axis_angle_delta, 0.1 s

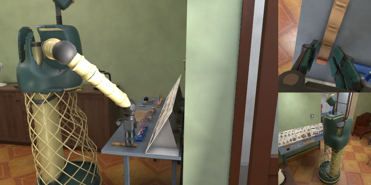R 608 -486 35, 0 1 -100, 16 99 1, 40. Base. Camera 745 -1822 675, -5 97 -24, 100 5 -2

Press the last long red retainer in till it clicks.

position: 0.0 0.0 -0.1; rotation: -0.28 -0.96 0.07 0.1
base: 0.0 0.0 0.0
